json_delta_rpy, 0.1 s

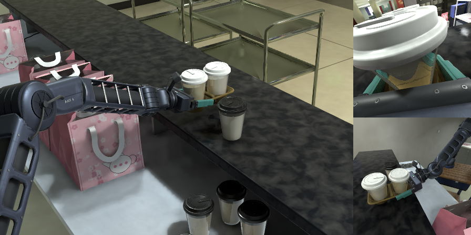R 411 957 1120, 64 73 -26, 75 -66 0, 97. Camera 698 -558 1884, -21 85 -48, 98 21 -5

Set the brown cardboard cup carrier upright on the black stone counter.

{"arm": {"position": {"x": 2.1, "y": 1.5, "z": -0.1}, "rotation": {"roll": 0.3, "pitch": 0.0, "yaw": -0.3}, "grip": 0.79}}
